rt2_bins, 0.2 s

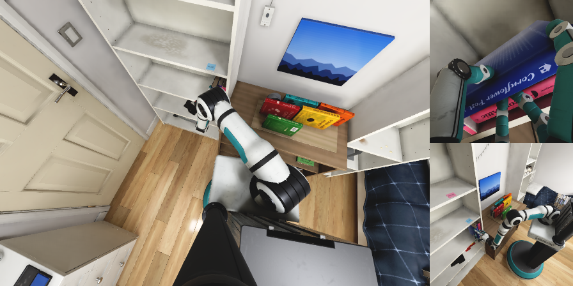R 657 301 74, 98 -18 -5, -18 -98 1, 29, tips 0 -30 146, 90 -30 143, 9 17 146, -10 16 146, -95 -32 142. Base. Camera -2 199 904, 36 5 -93, 16 -99 0

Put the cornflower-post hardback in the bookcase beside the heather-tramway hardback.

0 127 128 128 128 128 128 207 128 127 128 128 128 127 128 129 128 127 129 128 129 128 128 128 128 128
